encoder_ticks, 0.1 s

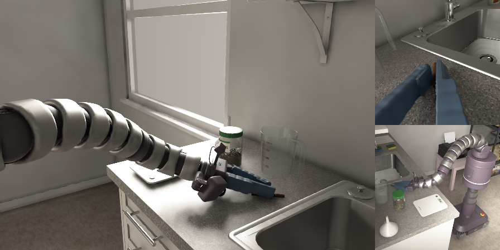R joints 10 31 -18 8 -91 22 -57, 891 -49 20, 71 -66 -26, -68 -73 0, 9. Torso joints 234. Camera 237 -602 477, 53 79 -30, 83 -56 -1
2157,2403,1841,2141,1014,2300,1402,9,234

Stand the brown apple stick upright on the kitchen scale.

2152,2394,1842,2147,1029,2297,1401,7,234
